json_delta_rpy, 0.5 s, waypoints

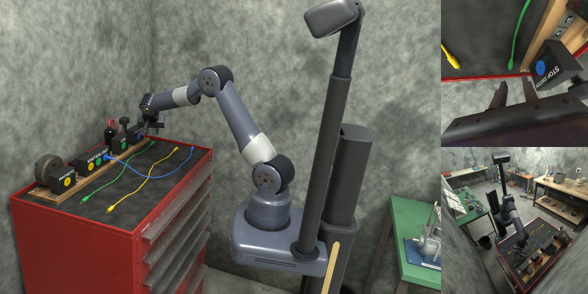R 598 -376 70, 16 -61 -77, 97 25 0, 32. Base. Camera 118 1097 695, 10 -91 -41, -99 -15 8

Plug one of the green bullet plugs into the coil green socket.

{"arm": {"position": {"x": -0.2, "y": -10.0, "z": -54.7}, "rotation": {"roll": -0.2, "pitch": -0.1, "yaw": 2.7}}}
